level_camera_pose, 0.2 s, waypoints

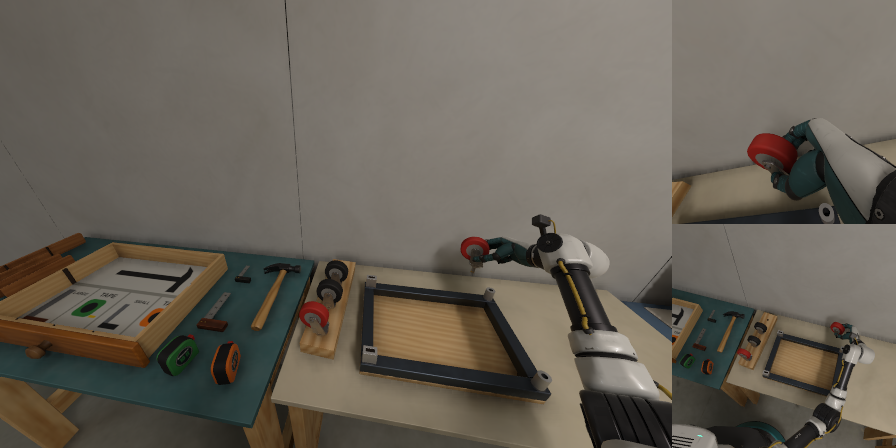R 436 403 566, -70 62 36, 47 2 88, 30, tips 14 26 124, 23 71 125, 6 71 125, -10 42 56, -22 41 51. Base. Camera 572, 0 47 88, 100 -1 0
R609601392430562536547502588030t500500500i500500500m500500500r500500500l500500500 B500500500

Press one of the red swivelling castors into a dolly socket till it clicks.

R614602390430562536547502588016t504524493i499487497m500487496r499501500
